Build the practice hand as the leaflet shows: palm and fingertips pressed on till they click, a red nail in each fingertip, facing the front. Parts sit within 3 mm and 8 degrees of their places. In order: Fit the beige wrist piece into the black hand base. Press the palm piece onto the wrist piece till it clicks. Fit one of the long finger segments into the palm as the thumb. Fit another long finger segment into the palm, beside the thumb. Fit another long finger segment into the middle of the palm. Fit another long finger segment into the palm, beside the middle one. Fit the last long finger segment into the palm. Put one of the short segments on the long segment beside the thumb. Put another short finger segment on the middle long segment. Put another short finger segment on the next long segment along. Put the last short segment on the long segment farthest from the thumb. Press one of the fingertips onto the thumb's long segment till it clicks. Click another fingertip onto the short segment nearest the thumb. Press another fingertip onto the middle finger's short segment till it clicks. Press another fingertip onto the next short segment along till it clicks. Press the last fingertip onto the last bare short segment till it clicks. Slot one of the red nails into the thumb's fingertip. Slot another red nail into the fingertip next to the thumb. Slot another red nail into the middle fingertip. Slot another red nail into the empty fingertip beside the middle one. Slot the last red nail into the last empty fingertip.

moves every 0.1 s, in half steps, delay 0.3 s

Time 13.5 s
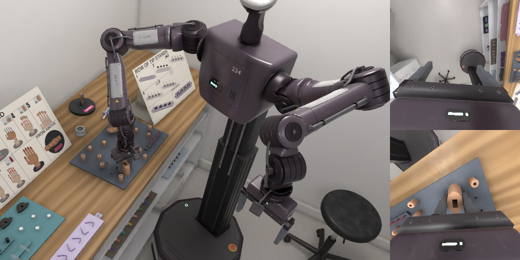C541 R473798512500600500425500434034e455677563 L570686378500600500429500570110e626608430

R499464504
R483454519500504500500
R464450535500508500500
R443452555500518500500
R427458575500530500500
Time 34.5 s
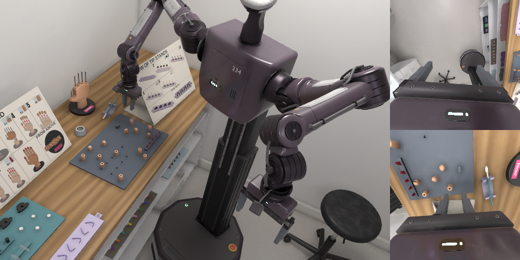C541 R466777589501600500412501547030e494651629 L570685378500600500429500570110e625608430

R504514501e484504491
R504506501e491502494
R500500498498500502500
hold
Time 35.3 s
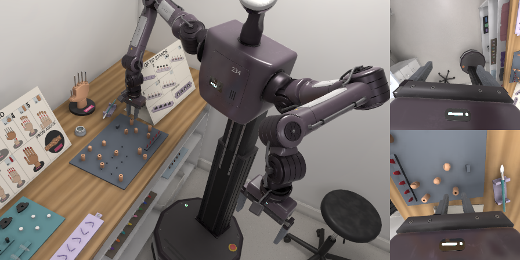C541 R472788587500600499412500548030e487654625 L570686378500600500429500570110e625608430

hold
R502500502
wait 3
R500512502500502500500
R500524502e470508479
R500528500e465512476
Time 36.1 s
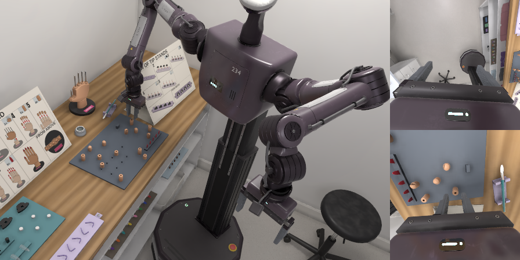C541 R471788587500600499412500547030e487654625 L570686378500600500429500570110e625608430

R502526500502500500500e474512479
R502518502e481512485
R502510502e490506490
R502504502e493504493
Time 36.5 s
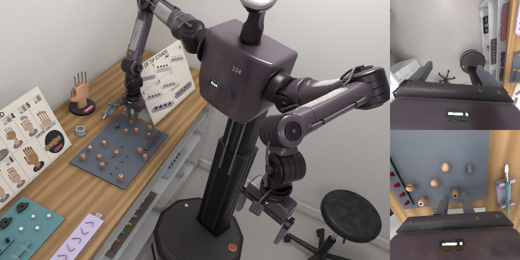C541 R471794588500600500412500548030e482656621 L570686378500600500429500570110e625608430

hold
hold
R500498500500500500470
hold
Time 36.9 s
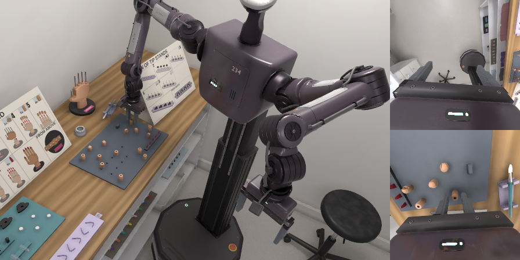C541 R471796588500600500412500548030e479658619 L570686378500600500429500570110e625608430

R502500500
hold
hold
hold
hold
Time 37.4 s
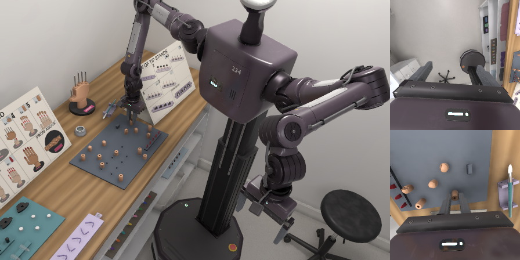C541 R471796588500600500412500548017e479658619 L570686378500600500429500570110e625608430

hold
R500482500
R493466497
R470452493
R447442488
R422438484500500500500
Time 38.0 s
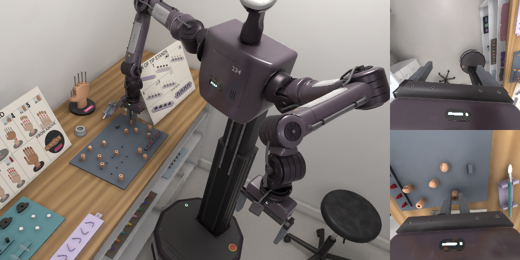C541 R471795587500600500412500548016e480657620 L570686378500600500429500570110e625608430

R405438483
R398438489
R397440495
R397440503
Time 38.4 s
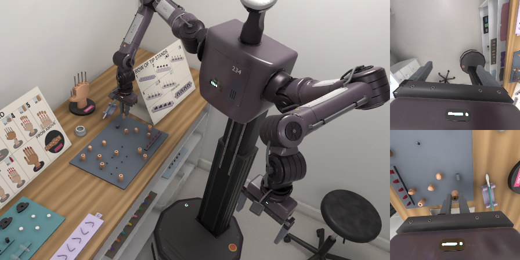C541 R462784585500600500412500548016e485653623 L570686378500600500429500570110e625608430

R396440511
R398442521
R400444529
R403450537
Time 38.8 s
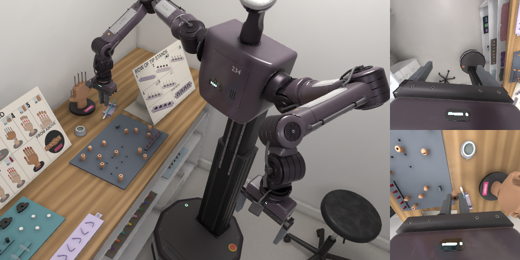C541 R439771583500600500412500548016e482654621 L570686378500600500429500570110e625608430

R410460539
R423478537
R443496531
R466514523
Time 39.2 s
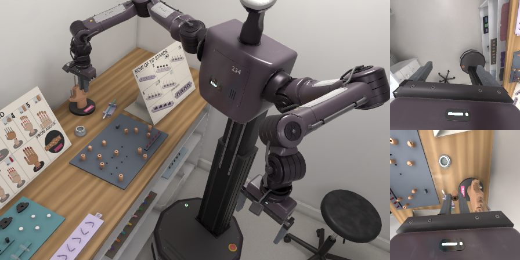C541 R416758588500600500412501548016e476658616 L570686378500600500429500570110e626608430

R486522511500498502500
R499520504
R503512504
R504506501
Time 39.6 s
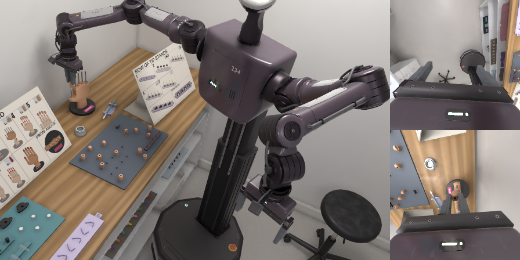C541 R399756596501600500412501548016e468663607 L570686378500600500429500570110e626608430

hold
hold
hold
hold
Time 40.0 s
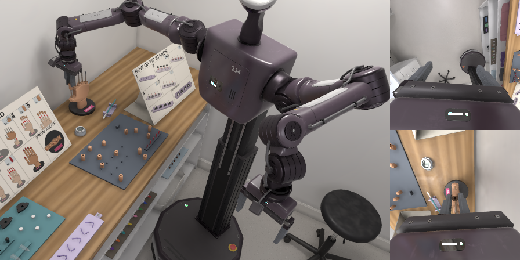C541 R399759597500600500412500547016e467664606 L570685379500600500429500570110e626608430

hold
R504496499
hold
R504496499
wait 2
R502502502
R500506502500502500500
R502508502
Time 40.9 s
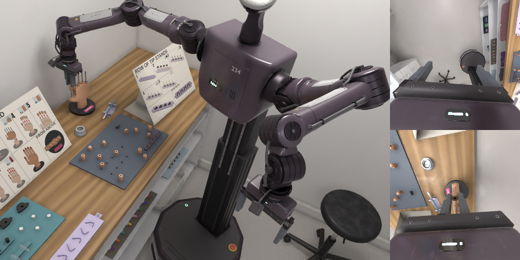C541 R399759597500600500412500547016e467664606 L570686378500600500429500570110e626608430

R504506499
R504504499
R504504499
R504506501
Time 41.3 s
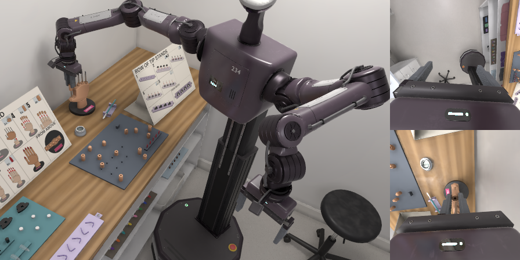C541 R398761597501600500412501548016e467664605 L570686378500600500429500570110e626608430

R502506502
hold
hold
R504498499
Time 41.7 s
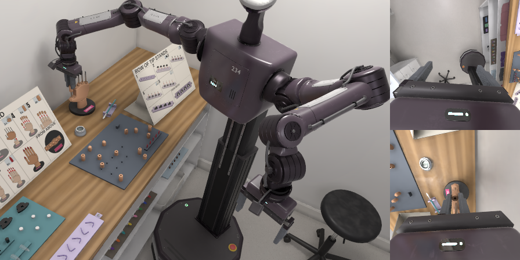C541 R398763597500600500412501548016e467665605 L570686378500600500429500570110e626608430

hold
R504500499
R502512500
R502524500
